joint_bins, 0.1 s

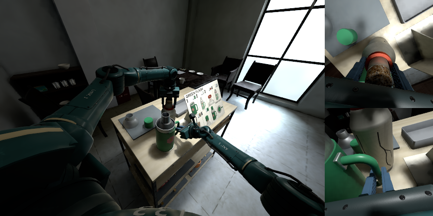R joints 62 -11 -85 38 -65 24 -59, 564 235 947, 26 83 -49, 95 -30 -1, 13. L joints 98 36 -108 56 102 -83 49, 600 323 1064, 0 0 -100, 51 -86 0, 60. Torso joints 501. Base. Head 33 35. Camera 103 48 1446, 69 45 -58, 55 -84 0

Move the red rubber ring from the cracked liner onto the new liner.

128 128 128 128 128 128 128 1 130 128 129 128 128 126 128 116 128 128 128 128 128 128
